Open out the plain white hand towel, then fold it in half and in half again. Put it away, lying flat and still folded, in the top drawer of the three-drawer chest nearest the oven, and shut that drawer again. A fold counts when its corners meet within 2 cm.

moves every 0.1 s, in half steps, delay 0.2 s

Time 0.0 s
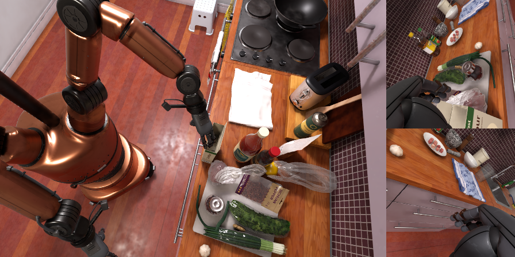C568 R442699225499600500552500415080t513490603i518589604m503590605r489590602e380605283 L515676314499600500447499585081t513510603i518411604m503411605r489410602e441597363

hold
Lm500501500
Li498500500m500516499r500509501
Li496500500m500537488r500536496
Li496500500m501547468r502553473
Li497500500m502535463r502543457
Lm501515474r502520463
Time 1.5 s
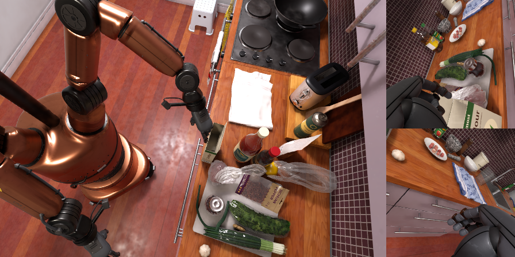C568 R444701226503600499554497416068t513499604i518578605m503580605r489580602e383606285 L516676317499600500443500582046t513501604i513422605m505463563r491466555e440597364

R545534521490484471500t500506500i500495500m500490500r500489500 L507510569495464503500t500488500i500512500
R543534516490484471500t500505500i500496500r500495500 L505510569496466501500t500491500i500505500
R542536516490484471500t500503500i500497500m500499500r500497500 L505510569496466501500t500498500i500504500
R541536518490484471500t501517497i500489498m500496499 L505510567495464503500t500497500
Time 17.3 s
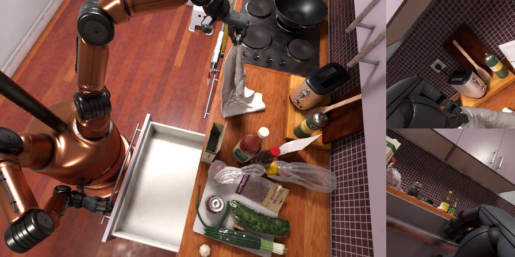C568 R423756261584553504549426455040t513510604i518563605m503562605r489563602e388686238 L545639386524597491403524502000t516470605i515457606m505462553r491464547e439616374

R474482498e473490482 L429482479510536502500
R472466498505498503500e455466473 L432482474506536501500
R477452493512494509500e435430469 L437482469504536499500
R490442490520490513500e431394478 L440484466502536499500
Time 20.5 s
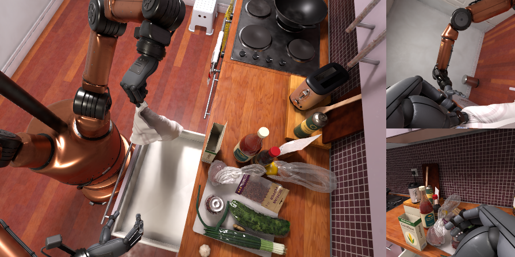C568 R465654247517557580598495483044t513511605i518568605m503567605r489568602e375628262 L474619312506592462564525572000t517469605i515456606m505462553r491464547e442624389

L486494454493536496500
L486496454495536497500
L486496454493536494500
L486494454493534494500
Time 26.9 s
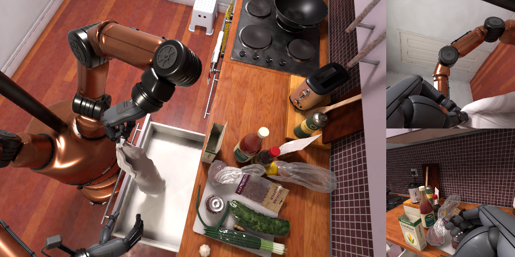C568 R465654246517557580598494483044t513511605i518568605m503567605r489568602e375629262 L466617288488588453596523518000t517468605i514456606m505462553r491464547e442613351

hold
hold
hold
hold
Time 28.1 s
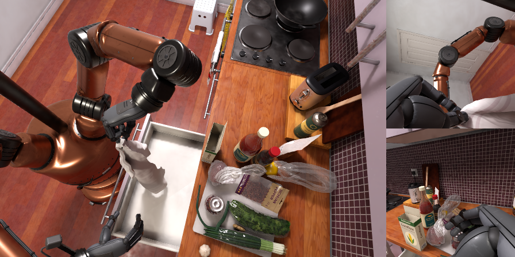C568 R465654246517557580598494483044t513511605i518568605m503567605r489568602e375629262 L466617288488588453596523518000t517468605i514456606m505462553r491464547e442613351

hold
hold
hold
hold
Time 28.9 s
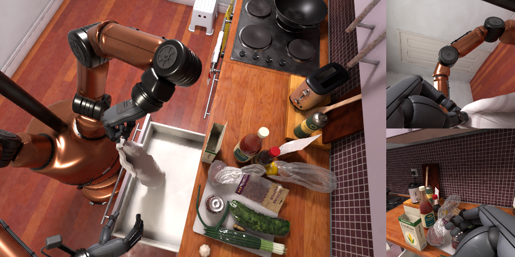C568 R465654246517557580598494483044t513511605i518568605m503567605r489568602e375629262 L466617288488588453596523518000t517468605i514456606m505462553r491464547e442613351

hold
hold
hold
hold
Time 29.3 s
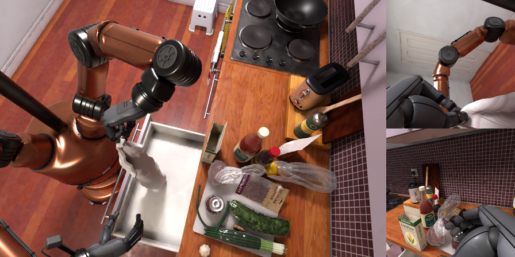C568 R465654246517557580598494483044t513511605i518568605m503567605r489568602e375629262 L466617288488588453596523518000t517468605i514456606m505462553r491464547e442613351

hold
hold
hold
hold
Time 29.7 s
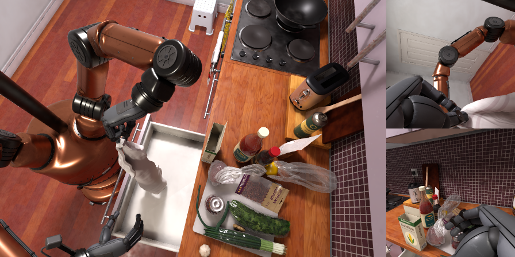C568 R465654246517557580598494483044t513511605i518568605m503567605r489568602e375629262 L466617288488588453596523518000t517468605i514456606m505462553r491464547e442613351

hold
hold
hold
hold
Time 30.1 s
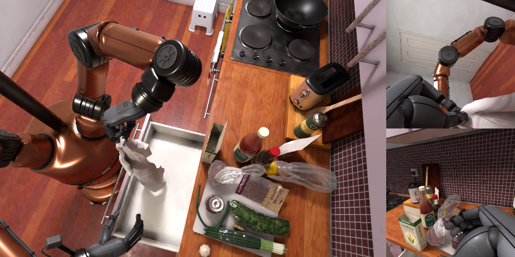C568 R465654246517557580598494483044t513511605i518568605m503567605r489568602e375629262 L466617288488588453596523518000t517468605i514456606m505462553r491464547e442613351

hold
hold
hold
hold
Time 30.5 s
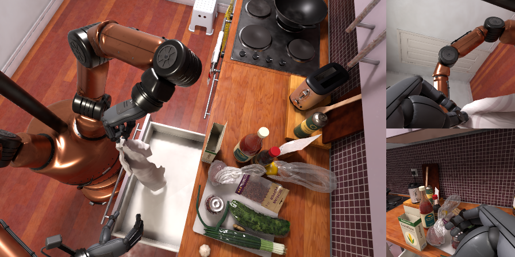C568 R465654246517557580598494483044t513511605i518568605m503567605r489568602e375629262 L466617288488588453596523518000t517468605i514456606m505462553r491464547e442613351

hold
hold
hold
hold
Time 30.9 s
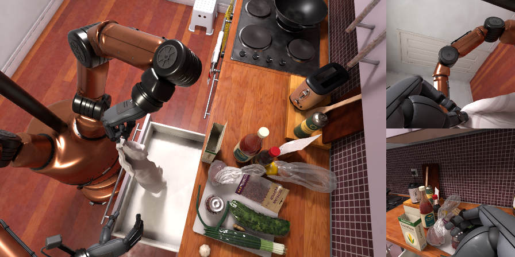C568 R465654246517557580598494483044t513511605i518568605m503567605r489568602e375629262 L466617288488588453596523518000t517468605i514456606m505462553r491464547e442613351

hold
hold
hold
hold
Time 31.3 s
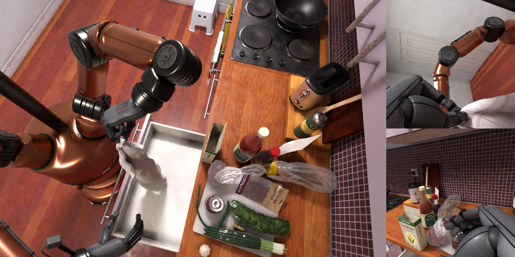C568 R465654246517557580598494483044t513511605i518568605m503567605r489568602e375629262 L466617288488588453596523518000t517468605i514456606m505462553r491464547e442613351

hold
hold
hold
hold
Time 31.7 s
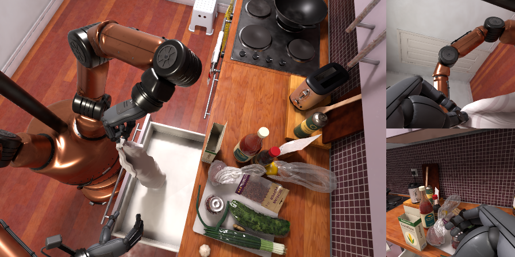C568 R465654246517557580598494483044t513511605i518568605m503567605r489568602e375629262 L466617288488588453596523518000t517468605i514456606m505462553r491464547e442613351

hold
hold
hold
hold
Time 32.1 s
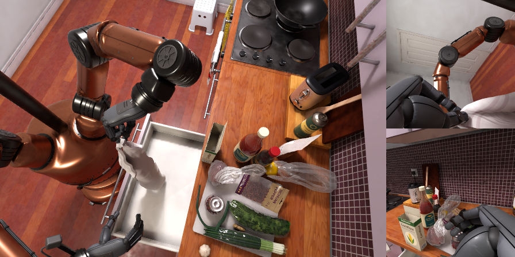C568 R465654246517557580598494483044t513511605i518568605m503567605r489568602e375629262 L466617288488588453596523518000t517468605i514456606m505462553r491464547e442613351

hold
hold
hold
hold
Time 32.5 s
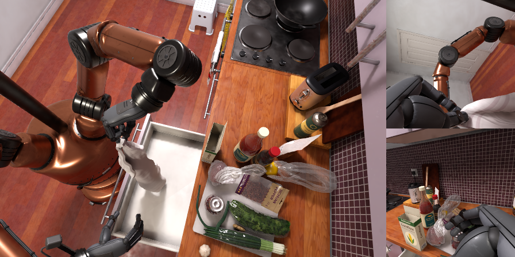C568 R465654246517557580598494483044t513511605i518568605m503567605r489568602e375629262 L466617288488588453596523518000t517468605i514456606m505462553r491464547e442613351

hold
hold
hold
hold
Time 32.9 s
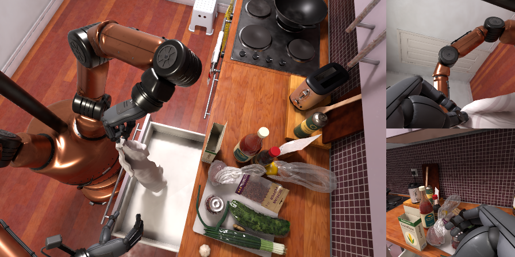C568 R465654246517557580598494483044t513511605i518568605m503567605r489568602e375629262 L466617288488588453596523518000t517468605i514456606m505462553r491464547e442613351

hold
hold
hold
hold
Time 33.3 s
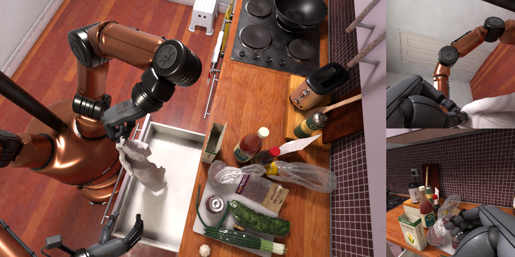C568 R465654246517557580598494483044t513511605i518568605m503567605r489568602e375629262 L466617288488588453596523518000t517468605i514456606m505462553r491464547e442613351

hold
hold
hold
hold
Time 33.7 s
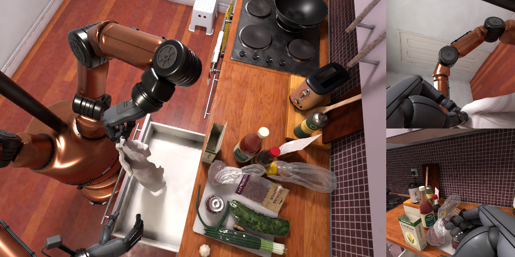C568 R465654246517557580598494483044t513511605i518568605m503567605r489568602e375629262 L466617288488588453596523518000t517468605i514456606m505462553r491464547e442613351

hold
hold
hold
hold
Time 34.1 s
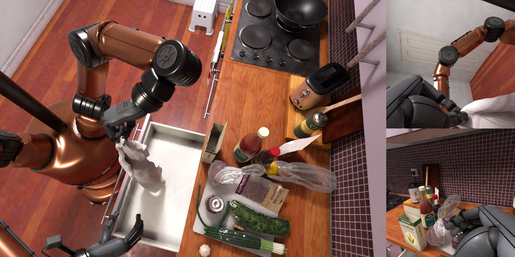C568 R465654246517557580598494483044t513511605i518568605m503567605r489568602e375629262 L466617288488588453596523518000t517468605i514456606m505462553r491464547e442613351

hold
hold
hold
hold
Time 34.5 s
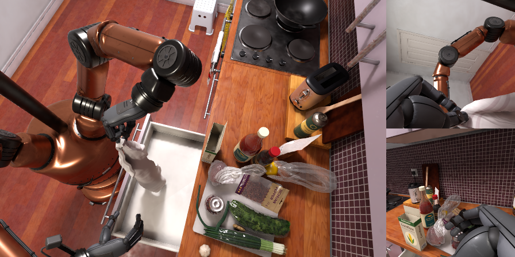C568 R465654246517557580598494483044t513511605i518568605m503567605r489568602e375629262 L466617288488588453596523518000t517468605i514456606m505462553r491464547e442613351

hold
hold
hold
hold
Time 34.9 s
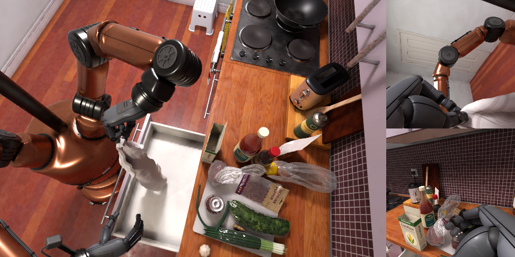C568 R465654246517557580598494483044t513511605i518568605m503567605r489568602e375629262 L466617288488588453596523518000t517468605i514456606m505462553r491464547e442613351

hold
hold
hold
hold
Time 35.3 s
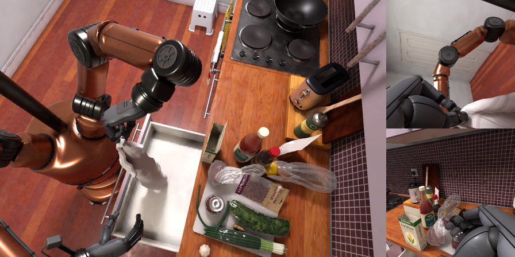C568 R465654246517557580598494483044t513511605i518568605m503567605r489568602e375629262 L466617288488588453596523518000t517468605i514456606m505462553r491464547e442613351

hold
hold
hold
hold
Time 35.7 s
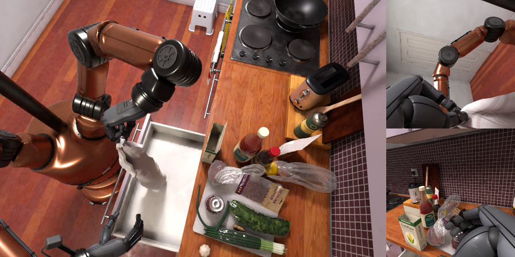C568 R465654246517557580598494483044t513511605i518568605m503567605r489568602e375629262 L466617288488588453596523518000t517468605i514456606m505462553r491464547e442613351

hold
hold
hold
hold
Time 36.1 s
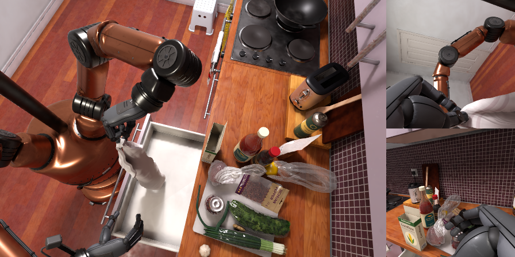C568 R465654246517557580598494483044t513511605i518568605m503567605r489568602e375629262 L466617288488588453596523518000t517468605i514456606m505462553r491464547e442613351

hold
hold
hold
hold
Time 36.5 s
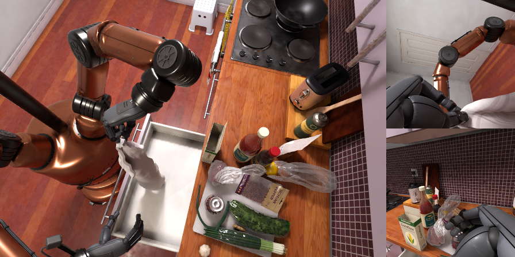C568 R465654246517557580598494483044t513511605i518568605m503567605r489568602e375629262 L466617288488588453596523518000t517468605i514456606m505462553r491464547e442613351

hold
hold
hold
hold
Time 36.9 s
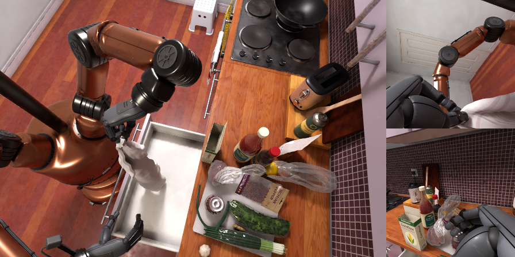C568 R465654246517557580598494483044t513511605i518568605m503567605r489568602e375629262 L466617288488588453596523518000t517468605i514456606m505462553r491464547e442613351

hold
hold
hold
hold
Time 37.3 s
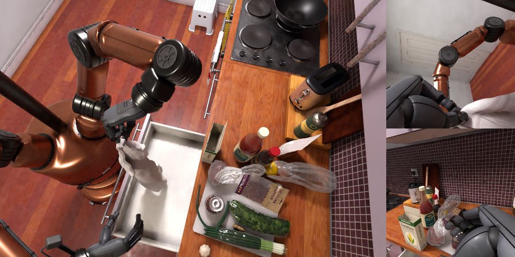C568 R465654246517557580598494483044t513511605i518568605m503567605r489568602e375629262 L466617288488588453596523518000t517468605i514456606m505462553r491464547e442613351

hold
hold
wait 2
R499494514500490500500
R502490529500482500500
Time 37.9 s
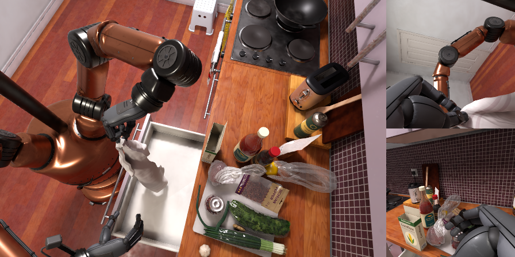C568 R465654246517557580598494483044t513511605i518568605m503567605r489568602e375629262 L466617288488588453596523518000t517468605i514456606m505462553r491464547e442613351

R502486544500474500500
R502484552500470500500
R502486552500468500500
R501494549500466500500
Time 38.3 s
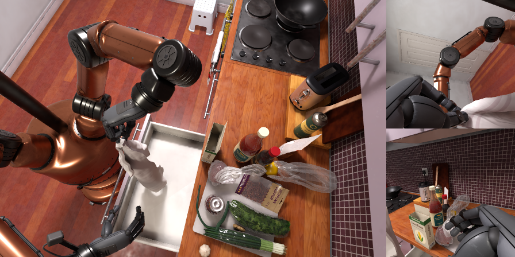C568 R465652251510557581600494492044t513511605i518568605m503567605r489568602e378630262 L466617288488588453596523518000t517468605i514456606m505462553r491464547e442613351

R496504544500466502500
R493512539500468502500
R493514531500472502500
R495514523500478502500
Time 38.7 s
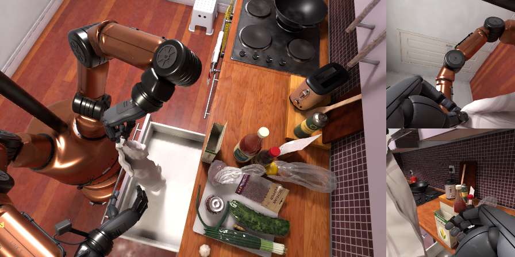C568 R465651263486558581598495520044t513511605i518568605m503567605r489568602e386636262 L466617288488587453596523518000t517468605i514456606m505462553r491464547e442613351

R497508512500488502500
hold
R498500500
hold
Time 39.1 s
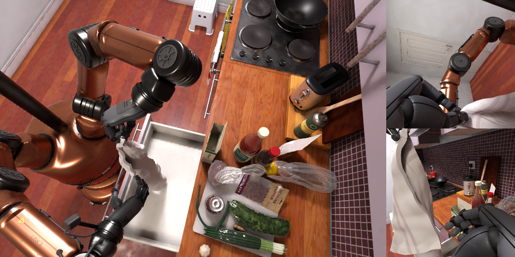C568 R463653268473557577594497535044t513511605i518568605m503567605r489568602e391640262 L466617288488587453596523518000t517468605i514456606m505462553r491464547e442613351

hold
hold
hold
hold
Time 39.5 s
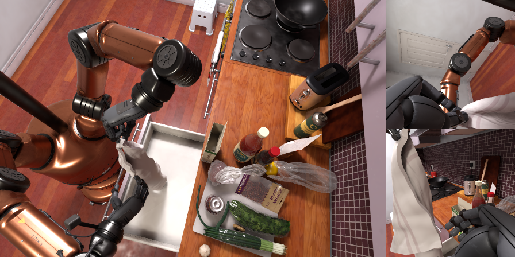C568 R463654268472557577593497536044t513511605i518568605m503567605r489568602e391640262 L466617288488587453596523518000t517468605i514456606m505462553r491464547e442613351

hold
hold
hold
hold
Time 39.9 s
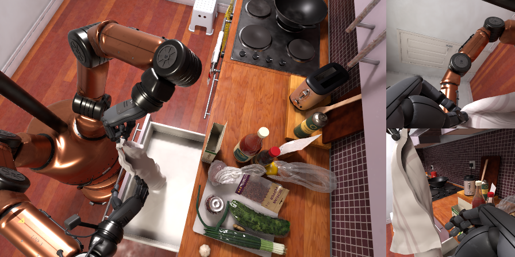C568 R463654268472557577593497536044t513511605i518568605m503567605r489568602e391640262 L466617288488587453596523518000t517468605i514456606m505462553r491464547e442613351

hold
hold
hold
hold
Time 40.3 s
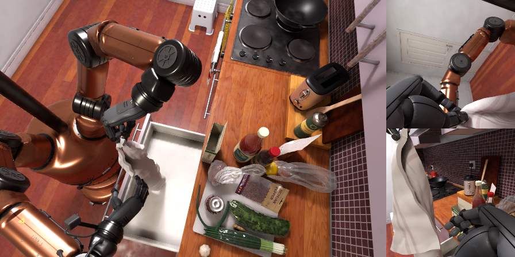C568 R463654268473557577593497536044t513511605i518568605m503567605r489568602e391640262 L466617288488587453596523518000t517468605i514456606m505462553r491464547e442613351

hold
hold
hold
hold
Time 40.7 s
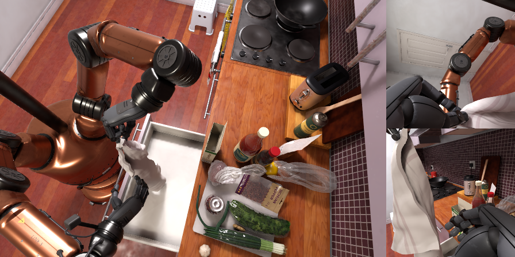C568 R463654268472557577593497536044t513511605i518568605m503567605r489568602e391640262 L466617288488587453596523518000t517468605i514456606m505462553r491464547e442613351

hold
hold
hold
hold
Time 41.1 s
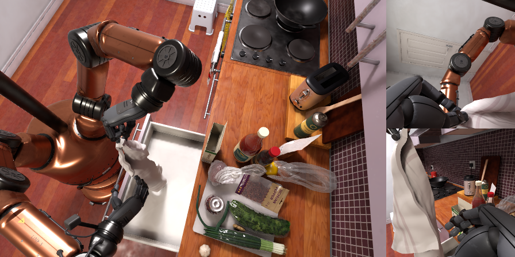C568 R463654268472557577593497536044t513511605i518568605m503567605r489568602e391640262 L466617288488587453596523518000t517468605i514456606m505462553r491464547e442613351

hold
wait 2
R497504514t500504500i500496500m500496500r500496500
R494510525t500506500i500495500m500495500r500495500
R493512531i500495500m500495500r500495500
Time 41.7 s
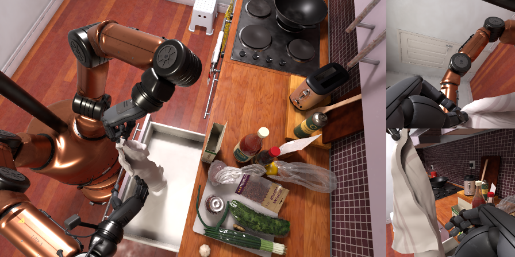C568 R463654268472557577593497536044t513511605i518568605m503567605r489568602e391640262 L466617288488587453596523518000t517468605i514456606m505462553r491464547e442613351

R496512528t500505500i500495500m500495500r500495500
R498508516t500504500i500495500m500495500r500495500
R499502506t500505500i500495500m500495500r500495500
Rt500505500i500495500m500495500r500496500
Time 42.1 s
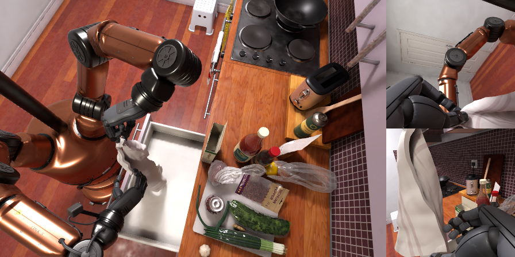C568 R462656274473557577593497536031t513517605i518561605m503561605r489562602e387635266 L466617288488587453596523518000t517468605i514456606m505462553r491464547e442613351

Rt500505500i500495500m500495500r500496500
Rt500505500i500495500m500495500r500496500
Rt500505500i500495500m500495500r500496500
Rt500506500i500495500m500495500r500496500
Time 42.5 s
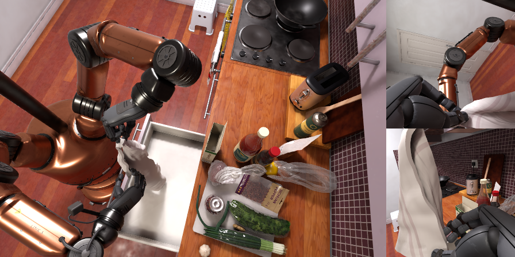C568 R462657274473557577593497536019t513523605i518555605m503554605r489556602e387634266 L466617288488587453596523518000t517468605i514456606m505462553r491464547e442613351

Rt500506500i500495500m500495500r500496500
Rt500506500i500495500m500495500r500496500
Rt500506500i500495500m500495500r500495500
Rt500506500i500494500m500495500r500495500
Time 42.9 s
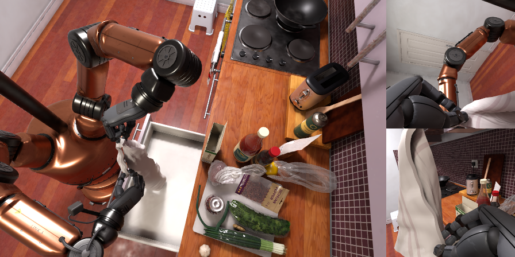C568 R462657274473557577593497536007t513529605i518549605m503548605r489551602e387634266 L466617288488587453596523518000t517468605i514456606m505462553r491464547e442613351

Rt500506500i500494500m500495500r500495500
Rt500508499i500493498m500494500r500495500
Ri500496499m500498500r500493500
Rt501513496i499493497m500497498r500494500
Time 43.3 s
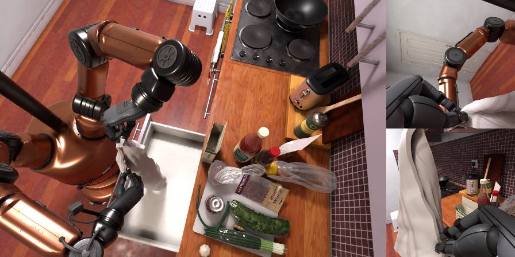C568 R462657274473557577593497536000t513533606i518545606m503543606r489546602e387634266 L466617288488587453596523518000t517468605i514456606m505462553r491464547e442613351

Rt502522493i498488495m501494497
Rt502525491i498485494m501493497
hold
Rm500493496
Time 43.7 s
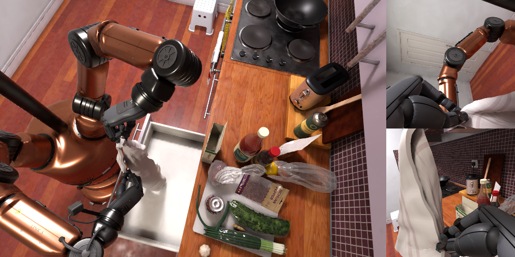C568 R462657274473557577593497536000t512535606i517545606m504542606r489539602e387634266 L466617288488587453596523518000t517468605i514456606m505462553r491464547e442613351

hold
hold
Ri501485494
hold
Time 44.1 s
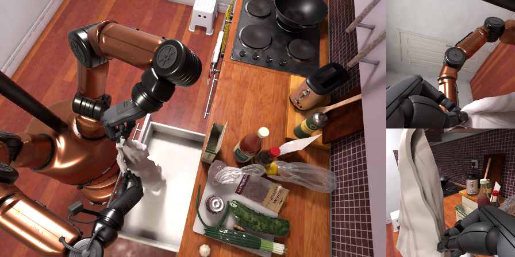C568 R462657274473557577593497536000t511535605i515544606m503541606r489539602e387634266 L466617288488587453596523518000t517468605i514456606m505462553r491464547e442613351

hold
hold
Rm501496498
Ri495491496
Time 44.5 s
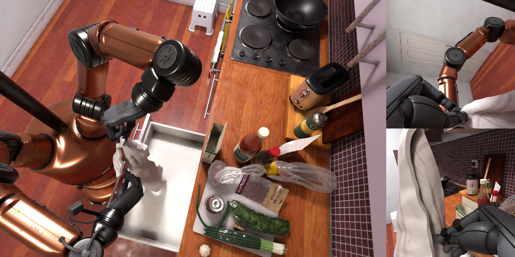C568 R462657274473557577593497536000t513544603i521539604m503538604r489539602e387634266 L466617288488587453596523518000t517468605i514456606m505462553r491464547e442613351

hold
hold
Rm500496498
hold
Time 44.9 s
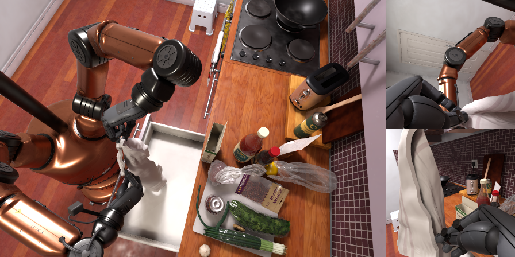C568 R462657274473557577593497536000t513545603i521540605m504538604r489539602e387634266 L466617288488587453596523518000t517468605i514456606m505462553r491464547e442613351

hold
hold
hold
hold
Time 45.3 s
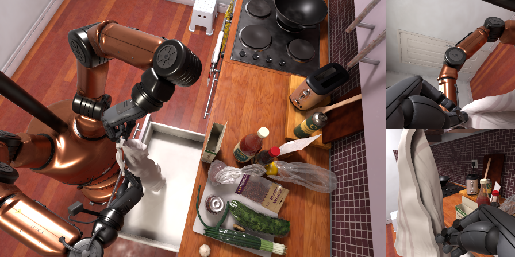C568 R462657274473557577593497536000t512545603i521540605m503538604r489539602e387634266 L466617288488587453596523518000t517468605i514456606m505462553r491464547e442613351

hold
hold
hold
hold
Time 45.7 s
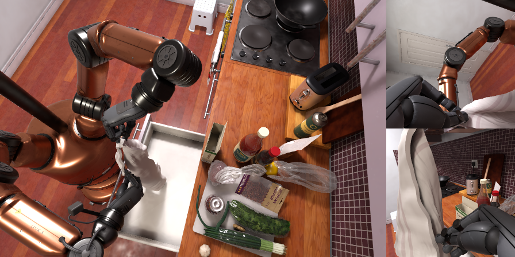C568 R462657274473557577593497536000t512545603i521540605m503538604r489539602e387634266 L466617288488587453596523518000t517468605i514456606m505462553r491464547e442613351

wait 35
R502504490t502513494
R506508483t501501499i497498499m500506501r499508502
R509510479t500479503i498514502m499523504r498521502
R509508479t501471502i499527501m499528501r499527501
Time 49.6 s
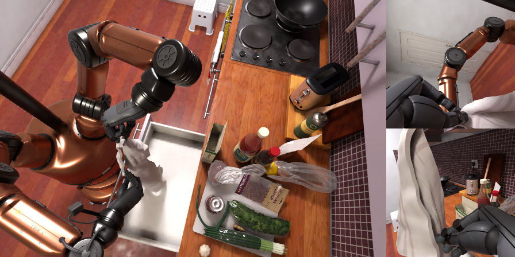C568 R462657273473558577593497536000t512545603i521540605m503538604r489539602e387635266 L466617288488587453596523518000t517468605i514456606m505462553r491464547e442613351

R506508481t501467502i499525500m499523501r500522499
R506508483i498514498m501513498r502511498
Rt500489499i499508498r502505498
R501500496
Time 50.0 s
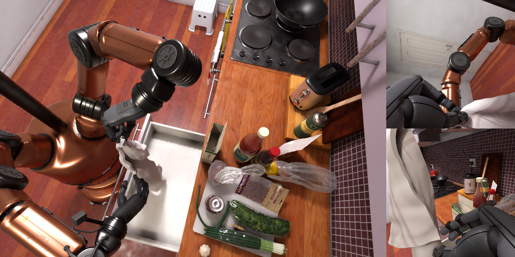C568 R464659269472557577593497536028t513521605i519560607m502563606r488564604e390640263 L466617288488587453596523518000t517468605i514456606m505462553r491464547e442613351

hold
hold
hold
hold
